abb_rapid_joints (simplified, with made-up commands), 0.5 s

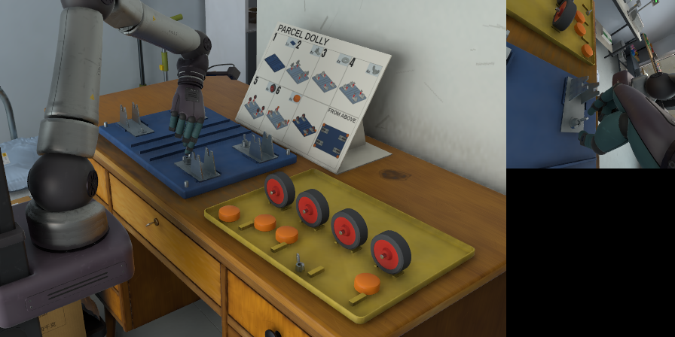R joints -46 36 -23 84 -1 99 133, 416 166 69, -23 11 -97, -43 -90 0, 18, tips 15 24 124, 15 70 125, 7 44 74, -10 40 66, -22 39 59. Torso joints 524. Base. Camera -258 -977 661, 54 71 -44, 80 -60 0
MoveAbsJ [-45.5,36.4,-23.1,84.3,-1.3,98.6,132.9], v10, fine, tool0;
g_MoveTo 18.0;
Set_thumb [15.3,23.9,124.0];
Set_index [14.8,70.2,125.4];
Set_middle [6.6,43.7,73.8];
Set_ring [-9.9,40.4,65.9];
Set_little [-21.6,39.3,59.3];
Set_torso [524.0];
Set_base [0.0,0.0,0.0];

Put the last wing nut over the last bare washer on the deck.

MoveAbsJ [-38.0,35.2,-28.4,78.4,5.6,108.4,139.5], v150, fine, tool0;
g_MoveTo 8.9;
Set_thumb [14.8,28.9,124.0];
Set_index [15.4,62.6,125.0];
Set_ring [-9.9,40.4,65.3];
Set_little [-21.4,39.3,59.3];
Set_base [0.0,-0.2,0.0];
